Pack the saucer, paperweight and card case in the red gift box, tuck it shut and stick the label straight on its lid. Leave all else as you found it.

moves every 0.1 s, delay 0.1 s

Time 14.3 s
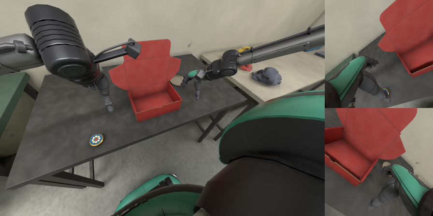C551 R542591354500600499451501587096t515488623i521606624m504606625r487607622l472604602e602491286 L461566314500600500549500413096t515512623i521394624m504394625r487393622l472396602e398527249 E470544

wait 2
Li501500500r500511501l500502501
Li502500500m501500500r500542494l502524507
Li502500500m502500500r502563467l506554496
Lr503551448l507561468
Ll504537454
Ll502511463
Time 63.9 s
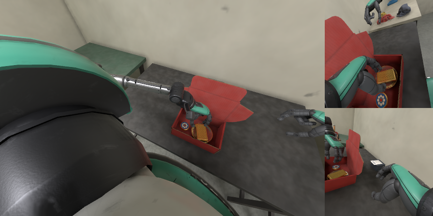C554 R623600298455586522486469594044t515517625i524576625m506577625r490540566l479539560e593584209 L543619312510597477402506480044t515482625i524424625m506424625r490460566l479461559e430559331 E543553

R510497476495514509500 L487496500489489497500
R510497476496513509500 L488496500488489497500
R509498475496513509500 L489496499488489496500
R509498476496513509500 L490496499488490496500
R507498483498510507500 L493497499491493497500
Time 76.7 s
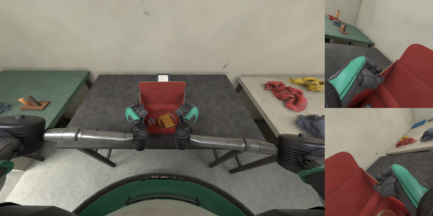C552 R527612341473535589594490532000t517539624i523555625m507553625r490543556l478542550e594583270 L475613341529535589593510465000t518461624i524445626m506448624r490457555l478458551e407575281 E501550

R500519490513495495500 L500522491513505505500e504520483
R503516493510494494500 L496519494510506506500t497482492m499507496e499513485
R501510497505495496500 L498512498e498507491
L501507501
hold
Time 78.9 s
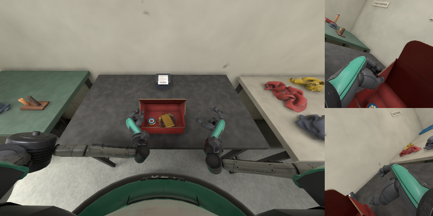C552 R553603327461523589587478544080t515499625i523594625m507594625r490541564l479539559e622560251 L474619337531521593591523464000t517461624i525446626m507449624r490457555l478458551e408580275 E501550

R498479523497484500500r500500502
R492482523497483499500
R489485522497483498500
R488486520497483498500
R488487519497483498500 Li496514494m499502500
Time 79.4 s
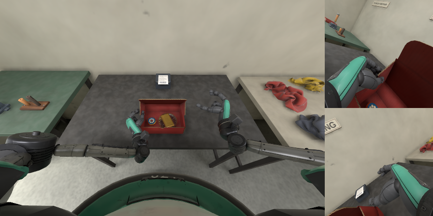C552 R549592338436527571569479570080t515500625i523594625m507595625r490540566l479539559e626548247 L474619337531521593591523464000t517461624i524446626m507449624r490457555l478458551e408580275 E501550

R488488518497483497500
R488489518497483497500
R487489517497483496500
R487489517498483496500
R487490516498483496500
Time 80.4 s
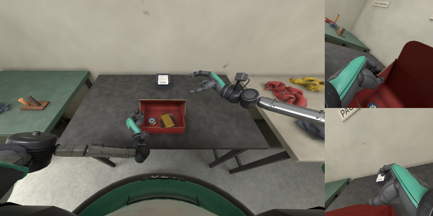C552 R534581352412544518510481598080t515500625i523594625m507595625r490540566l479539559e624546257 L474619337531521593590523464000t516461624i522446626m506449625r490457555l478458551e408580275 E501550

R491493511499484493500
R490491510499485492500
R491491509499485492500
R492491508500485491500
R492491507501486490500
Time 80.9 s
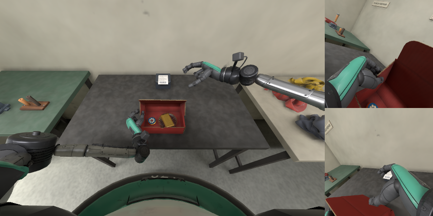C552 R530577356418556491478484596080t515500625i523594625m507595625r490540566l479539559e619547268 L474619337531521593590523464000t515461624i522446626m506449625r490457555l478458551e408580275 E501550

R493491505502487489500
R494492504502488489500
R494492503502489488500
R494492501503490486500
R495492499504492485500
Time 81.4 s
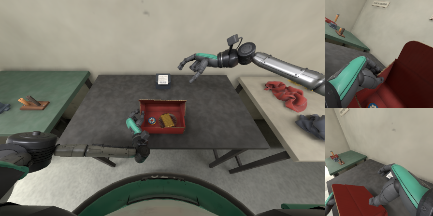C552 R527573358436573476453488588080t515500625i523594625m507595625r490540566l479539559e613543277 L474619337531521593590523464000t515461624i522446626m506449625r490457555l478458551e408580275 E501550

R495494497505495485500
R492496495506497484500
R489497494506500484500
R485498492505503484500
R480501491505506485500
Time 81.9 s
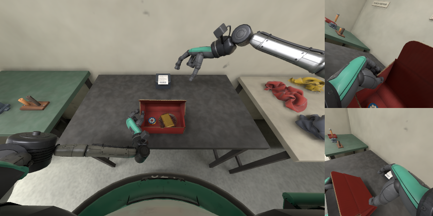C552 R524572356462590481446495584080t515500625i523594625m507595625r490540566l479539559e611535281 L474619337531521593590523464000t515461624i522446626m506449625r490457555l478458551e408580275 E501550

R473503490505507486500
R465505489505508486500
R460506489505508487500
R460506491504507490500e469488524
R461507492503507492500e466488523
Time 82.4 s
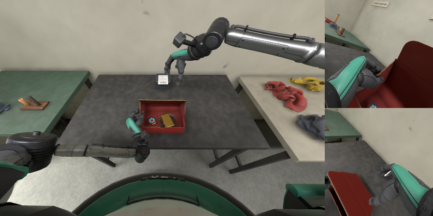C552 R508575350485599494457499590080t515500625i523595625m507595625r490540566l479539559e600528291 L474619337531521593590523464000t515461624i522446626m506449625r490457555l478458551e408580275 E501550

R457508491503506493500
R458507492503505494500
R475505496502503496500
R492501499
hold
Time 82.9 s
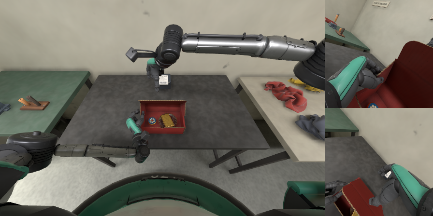C552 R491578347496600499465499594080t515500625i523594625m507595625r490540566l479539559e585526300 L474619337532521593590523464000t515461624i522446626m506449625r490457555l478458551e408580275 E501550

hold
hold
hold
hold
R500500501
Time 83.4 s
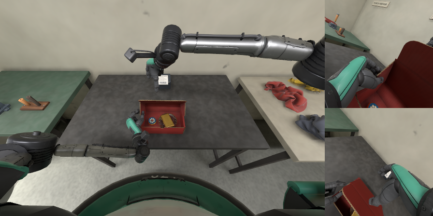C552 R491578347495600499465499594080t515500625i523594625m507595625r490540566l479539559e585526299 L474619337531521593590523464000t515461624i522446626m506449625r490457555l478458551e408580275 E501550

hold
hold
R501507493500501500500
R502515486500502500500
R503519483500502500500
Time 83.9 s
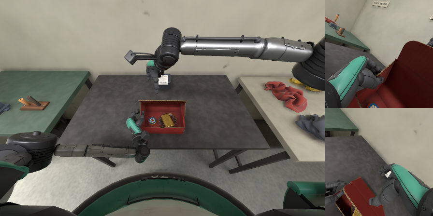C552 R491581344495600500466499594080t515500625i523595625m507595625r490540566l479539559e586527299 L474619337531521593590523464000t515461624i522446626m506449625r490457555l478458551e408580275 E501550

R503519483502502499500
R501517481506501499500e503502499
R499516479510501499500e501503500
R499519481513501499500
R500523485514501499500t501498499
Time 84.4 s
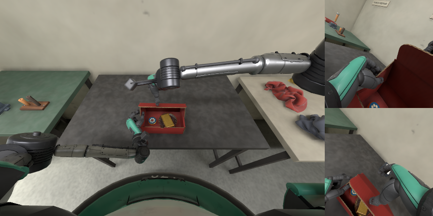C552 R492590335496599514469486594079t514501625i523595625m507595625r490540566l479539559e587530299 L474620337532521592590523464000t513462625i522446625m506449625r490457555l478458551e408581274 E501550

R501527491515501500500t501497499 Lt496479491m500501500
R501528497517501501500t501497499
R502527503516503501500e490521503
R502524507513504500500e488518503
R502516506507503500500e491511502
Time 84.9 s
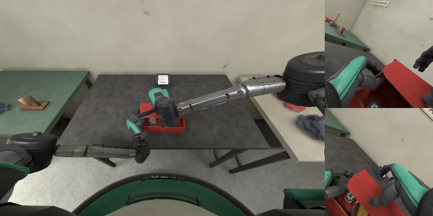C552 R493602335497592539473461588081t515499624i523595625m507595625r490540566l479539559e583540300 L474620337532521593590523464000t513462624i522446625m506449625r490457555l478458551e408581274 E501550

R501507503e497506500
R501503502t501500501e499503500
hold
Lt497484493i499510496
R500501500 Lt499495498i500503499m500501500
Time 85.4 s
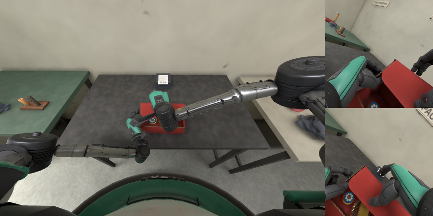C552 R493603336497591541474460588081t515499625i523595625m507595625r490540566l479539559e582541300 L474620337532521593590523464000t514462624i522446626m506449625r490457555l478458551e408581274 E501550

R501500499500501500500 L500499499t500501500i500499500m500499500e498502495
R501500499499501500500t501500500 Lt500501500m500498500
R500500499499501500500 L500499497t500501500i499498500m500497500
R500500498499501500500 L497497490t500501500i500498500m500497500
R500500498498501500500 L493495481t500505500i500495500m500493500r500501502l500501501
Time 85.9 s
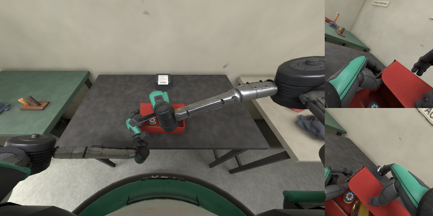C552 R493603335497592539475461589081t515499625i523595625m507595625r490540566l479539559e582541300 L474619335532521592590523463005t514465625i522444626m506446625r490457555l478458551e406581272 E501550

R500500498 L488492476t501511499i501490500m500487500r500501504l501503503
R500500498499500499500 L483490477t501516498i501485500m500483500r500502507l501503504
R500500498498500499500 L476491486499502501500t501519497i501483499m500482500l500500504
R500500498 L474492497498506501500t501519499i501482500m500482500l500500503e472476491
R500500499499501500500 L480497508496510502500t500510500i501487500m500487500r500500502e474472494
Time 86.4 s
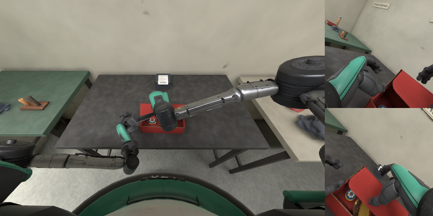C552 R493603333498593536475464590080t515499625i523595625m507595625r490540566l479539559e582541301 L464615327536523591588523459051t515489623i523423625m506423625r490460562l478460556e395574267 E501550

R500500499499501500500 L490502515494514504500t500502501r500500502l500500502
Rt500500499 L495504518493515505500r500500502
L496504518493516506500r500500502l501500502
R500500500 L495504517493516506500r500500502
L495504517493516506500
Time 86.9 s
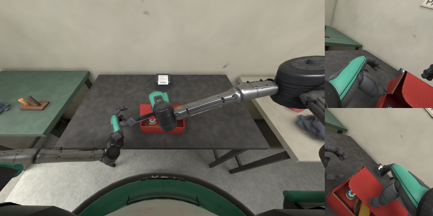C552 R493603333498594535476466591081t515499624i523595625m507595625r490540566l479539559e582541300 L461617335556538574571525434060t515491624i524416626m506416625r490460565l479460558e385561263 E501550

Rt499500501 L496504517494515507500l500500501
L496504518494515508500l500501501
L497503517494516508500
Rt500501500 L497503516495516508500
Rt500501500 L497503516495515508500
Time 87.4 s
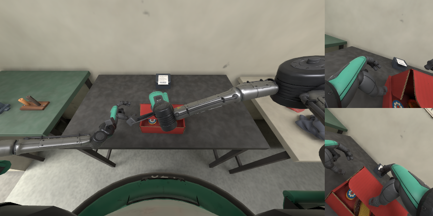C552 R493603333498594535476466591081t515499624i523595625m507595625r490540566l479539559e582541300 L459620343568553551544525414060t515491624i524416625m506416625r490460566l478461559e381552261 E501550

R501501500500500500500 L498503516495515509500
L498503515496515509500e500490507
R500500501 L499502515497515509500
R500500501 L500502515497515510500
L500502514498515511500
